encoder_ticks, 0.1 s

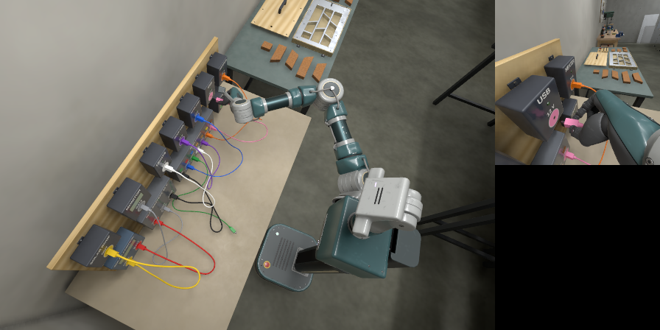R joints 111 54 -113 94 -131 85 -31, 666 -365 314, 64 -3 -77, -3 -100 1, 2, tips 15 34 124, 16 57 126, 7 46 63, -11 44 55, -22 42 50. Torso joints 769. Base. Camera 378 265 1211, 7 -40 -91, -93 -37 9
3312,2659,758,3120,554,3014,1693,2,15,34,124,16,57,126,7,46,63,-11,44,55,-22,42,50,769,0,0,2048

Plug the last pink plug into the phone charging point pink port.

3312,2659,758,3120,554,3014,1693,0,18,52,118,19,40,119,7,46,63,-10,43,55,-22,42,50,769,0,0,2048
